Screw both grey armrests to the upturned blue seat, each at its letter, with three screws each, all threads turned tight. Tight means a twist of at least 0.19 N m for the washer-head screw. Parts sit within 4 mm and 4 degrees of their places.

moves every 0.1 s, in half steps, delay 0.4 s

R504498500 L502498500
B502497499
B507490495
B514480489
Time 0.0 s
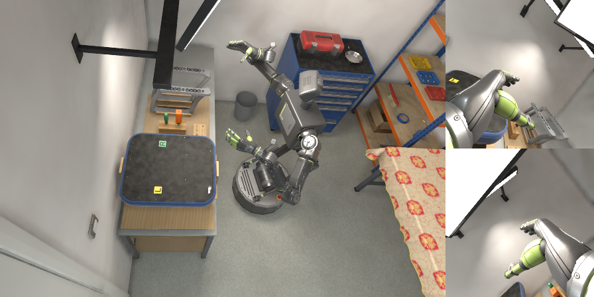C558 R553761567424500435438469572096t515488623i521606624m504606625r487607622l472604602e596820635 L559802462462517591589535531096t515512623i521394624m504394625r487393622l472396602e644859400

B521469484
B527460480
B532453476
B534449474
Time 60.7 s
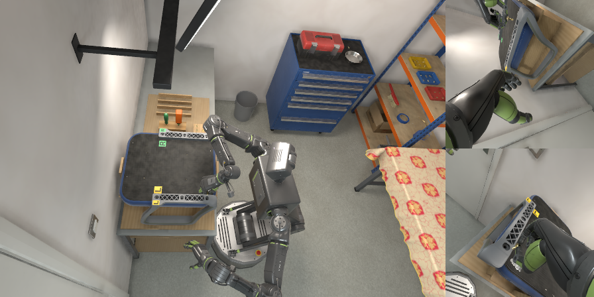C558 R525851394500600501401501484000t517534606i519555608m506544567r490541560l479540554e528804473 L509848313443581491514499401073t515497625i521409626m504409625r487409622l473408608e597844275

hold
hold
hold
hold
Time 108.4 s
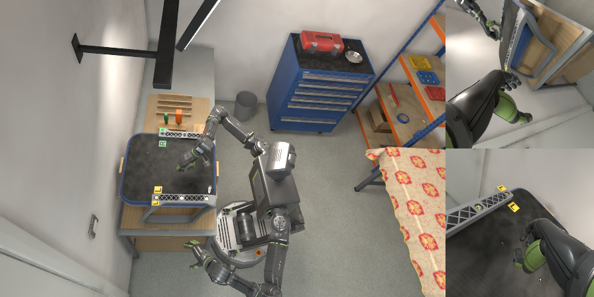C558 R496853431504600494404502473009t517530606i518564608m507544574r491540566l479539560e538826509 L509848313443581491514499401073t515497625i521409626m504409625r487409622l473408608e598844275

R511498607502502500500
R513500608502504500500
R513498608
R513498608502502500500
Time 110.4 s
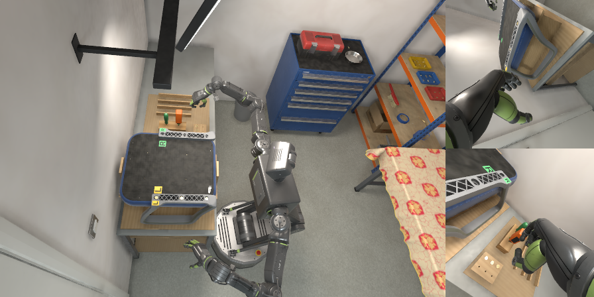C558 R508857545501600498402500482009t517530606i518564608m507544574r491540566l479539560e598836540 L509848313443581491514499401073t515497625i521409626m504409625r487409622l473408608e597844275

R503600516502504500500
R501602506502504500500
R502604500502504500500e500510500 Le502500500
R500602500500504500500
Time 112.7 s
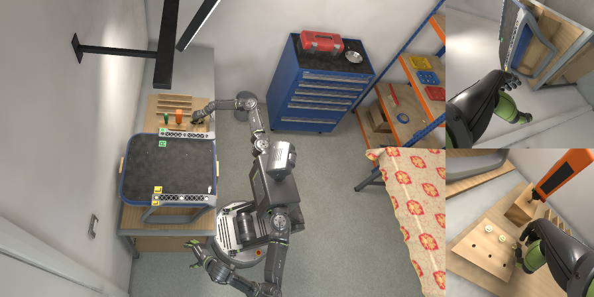C558 R510925560500600500400500491009t517530606i518564608m507544574r491540566l479539560e592839539 L509848313443581491514498401073t515497625i521409626m504409625r487409622l473408608e597844275

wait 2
R498506498
R496516498
R494520497
R494518497
R498510498
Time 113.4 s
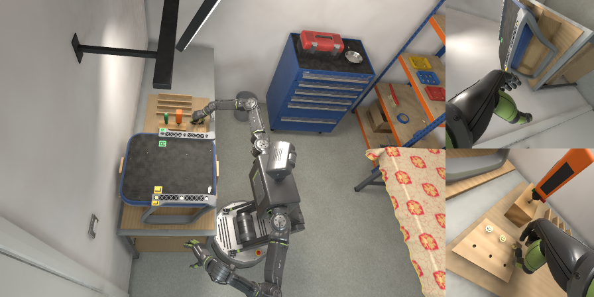C558 R510925560500600500400500491009t517530606i518564608m507544574r491540566l479539560e592838539 L509848313443581491514499401073t515497625i521409626m504409625r487409622l473408608e597844275

hold
hold
Rt500505500i501495500
hold
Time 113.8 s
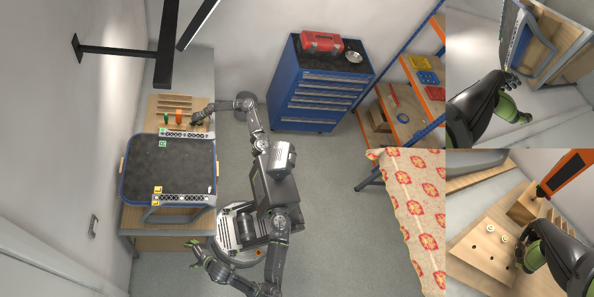C558 R508930560500600500400500491009t517530606i518564608m507544574r491540566l479539560e588839539 L509848313443581491514498401073t515497625i521409626m504409625r487409622l473408608e597844275

Ri500494500
Rt500501500i500495500
Rt500497500i500495500
R500498498i501494500
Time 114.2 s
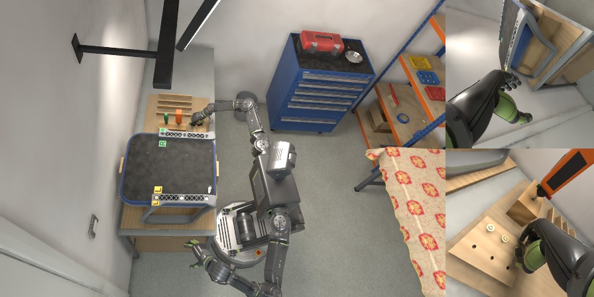C558 R509930560500600500400500491005t517532606i518561608m507544574r491540566l479539560e587839539 L509848313443581491514499401073t515497625i521409626m504409625r487409622l473408608e597844275

Rt500500499i500499499
Rt501504499i501498498m500500498r499501499l500500498
Rm500500497r500500497l501500497
Ri500497498
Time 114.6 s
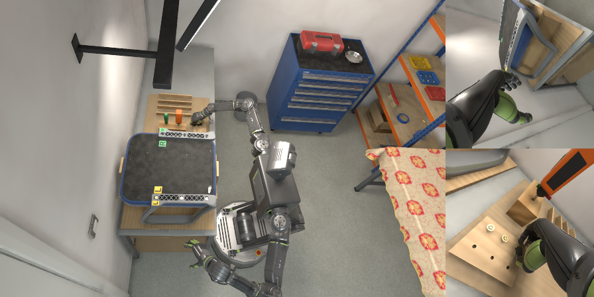C558 R509930560500600500400500491002t517533607i519555608m507544574r491540566l479539560e587839539 L509848313443581491514499401073t515497625i521409626m504409625r487409622l473408608e597844275

Rt500503499m500500497r500500497l501501497
Rm500500497r500500497
Rm500500497l500500498
R500496498m500500497r500501498l500501498
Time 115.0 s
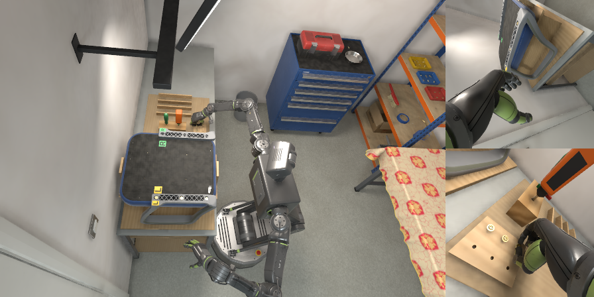C558 R509930560500600500400500491001t518534606i519555608m507544572r490540564l479539557e587839539 L509848313443581491514499401073t515497625i521409626m504409625r487409622l473408608e597844275

R500484498
R500470498
R502458498t500503499m500500499r499501499
R502450498i500498500
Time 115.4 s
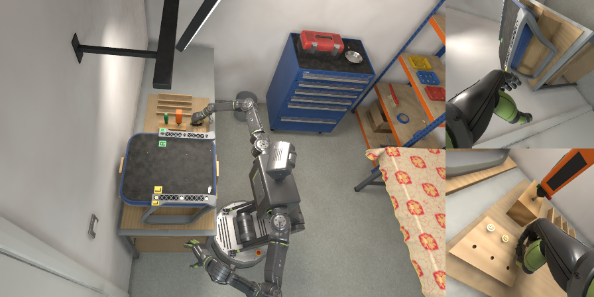C558 R509930560500600500400500491000t518534606i519555608m507544569r490540561l479540555e587839539 L509848313443581491514499401073t515497625i521409626m504409625r487409622l473408608e597844275

R502434500t500503501i500499502m499500508r500499507l500498506
R502448498t500504501r500499507
Rt500504501i500500501
R500496498t500505500m500500502
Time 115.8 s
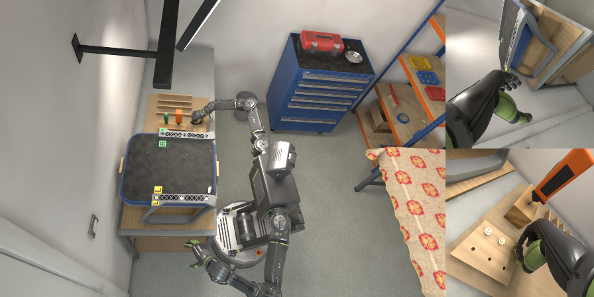C558 R509923560500600500400500491000t518537605i519552606m507544567r490541559l479541554e591838539 L509848313443581491514498401073t515497625i521409626m504409625r487409622l473408608e597844275

Rt500502498i500497498m500500499r500500499
Rt500502498m500500498r500500498l501500498
Rt500500498i500499498
Rt500495501i499505500r500501500l500500499
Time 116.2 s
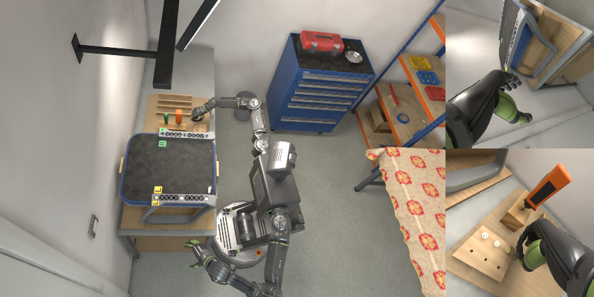C558 R509915560500600500400500491000t518540607i519552608m506544574r490540566l478539559e596838539 L509848313443581491514499401073t515497625i521409626m504409625r487409622l473408608e597844275

Rt500491501i498511500m500500501r500500502l500500501
Rt500491502i498511501m500500502
Rt500494500i499507500l500500501
Rt500498499
hold
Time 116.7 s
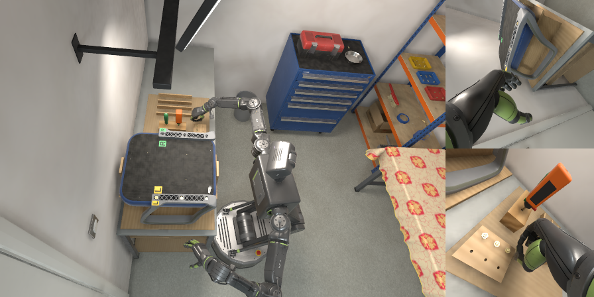C558 R509916560500600500400500491000t517539606i519553607m506544573r490540564l479539558e596838539 L509848313443581491514499401073t515497625i521409626m504409625r487409622l473408608e597844275

hold
R502506500
R504518500
R504526500
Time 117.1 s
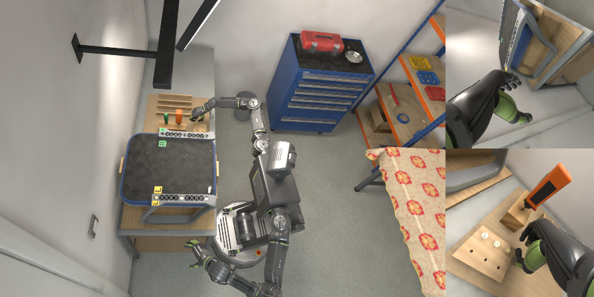C558 R509916560500600500400500491008t517530607i518563608m506544574r490540566l478539559e596838539 L509848313443581491514499401073t515497625i521409626m504409625r487409622l473408608e597844275

R502528502
R502528500
R502526500
R502516500
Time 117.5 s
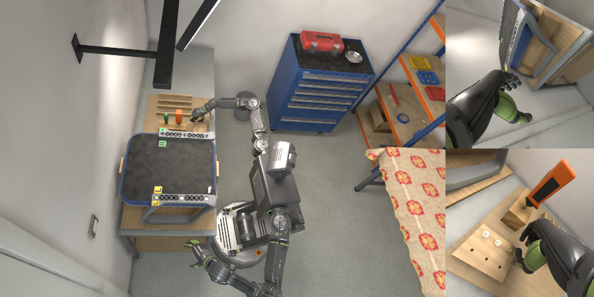C558 R509918560500600500400500491008t517530606i518563608m506544574r490540566l478539559e595838539 L509848313443581491514499401073t515497625i521409626m504409625r487409622l473408608e597844275

hold
hold
hold
hold
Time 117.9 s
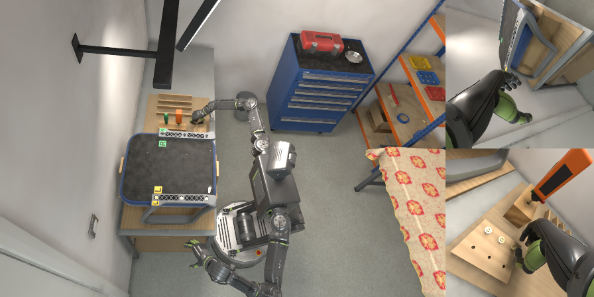C558 R509925560500600500400500491008t517530606i518563608m506544574r490540566l478539559e592838539 L509848313443581491514499401073t515497625i521409626m504409625r487409622l473408608e597844275

hold
R500508498
R498516496
R496520496
R498518498
R500510498
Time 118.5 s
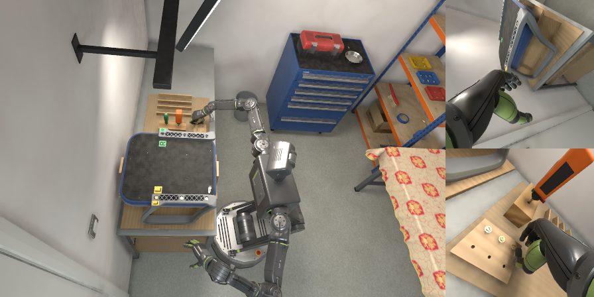C558 R509925561499600500400499491008t517530606i518563608m506544574r490540566l478539559e591838539 L509848313443581491514499401073t515497625i521409626m504409625r487409622l473408608e597844275

hold
hold
Rt500505500i500495500
hold
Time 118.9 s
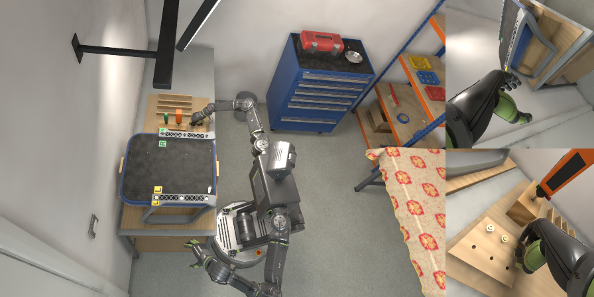C558 R508930560500600500400500491008t517530606i518563608m506544574r490540566l478539559e587839539 L509848313443581491514498401073t515497625i521409626m504409625r487409622l473408608e597844275

Ri501495500
Rt501498500i501495500
Ri501495500
Rt500497500i500495500
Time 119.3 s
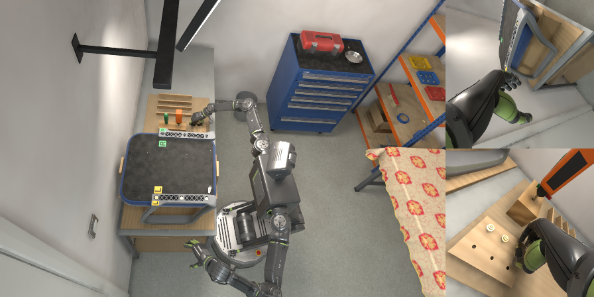C558 R509930560500600500400500491005t517533606i518561608m506544574r490540566l478539559e587839539 L509848313443581491514499401073t515497625i521409626m504409625r487409622l473408608e597844275

Rt500499500i500497500
Rt500503499i500498499m500500499r500500499l501500499
Rt500504499i500498498m500500497r500500497l501500497
Rt500504499
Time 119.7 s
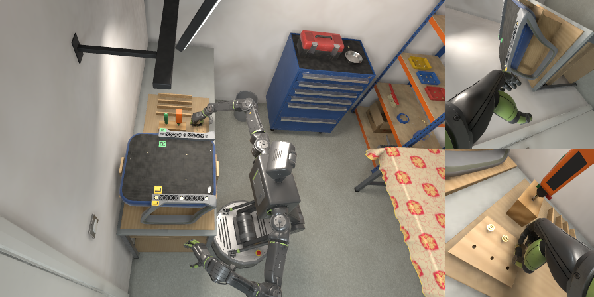C558 R508930560500600500400500491002t518532606i519555608m506544574r490540566l478539559e587839539 L509848313443581491514499401073t515497625i521409626m504409625r487409622l473408608e597844275

Ri501497498m500500497r500500497
Rm500500497r500500497l500501498
Rm500500497
hold
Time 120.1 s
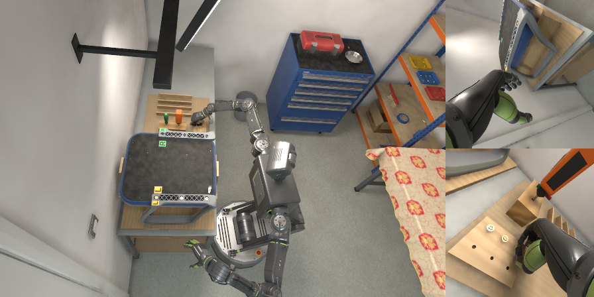C558 R508930560500600500400500491001t518533606i519554608m506544573r490540564l479539557e587839539 L509848313443581491514499401073t515497625i521409626m504409625r487409622l473408608e597844275

R504498500m500500497r500501498l500501498
R506498503
hold
R504496500500500498500
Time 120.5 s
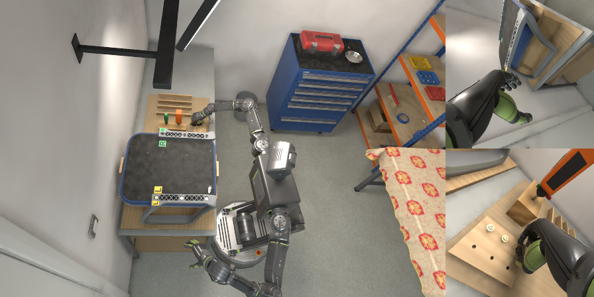C558 R509930560500600500400500491000t518534606i519555608m506544569r490540561l479540555e587839539 L509848313443581491514499401073t515497625i521409626m504409625r487409622l473408608e597844275

R502486498
R500472498
R500460498
R502448498
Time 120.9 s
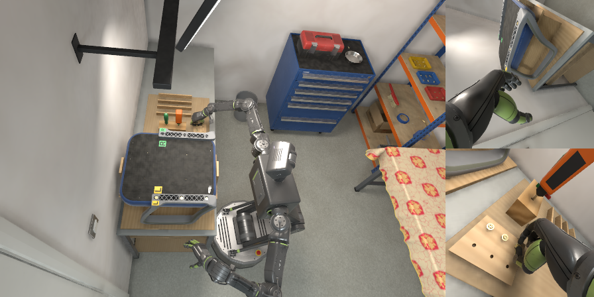C558 R509930561500600500400500491000t518534606i519555608m506544566r490541560l478541553e588839539 L509848313443581491514499401073t515497625i521409626m504409625r487409622l473408608e597844275

R502430498
R502412500
R502398500
R502390498
